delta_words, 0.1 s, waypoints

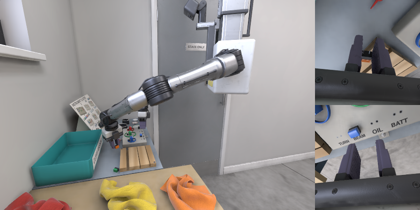R -102 351 909, -2 100 -10, 2 10 100, 29. L -243 386 729, 4 99 16, 74 -13 66, 19. Base. Camera 1292, 0 22 98, 100 1 0

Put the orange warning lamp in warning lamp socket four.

R left 12 up 16 near 21 tipnear 9 cw 22 tipright 2 L right 15 up 9 away 5 tipaway 5 ccw 24 tipright 7 close 19 B500500500
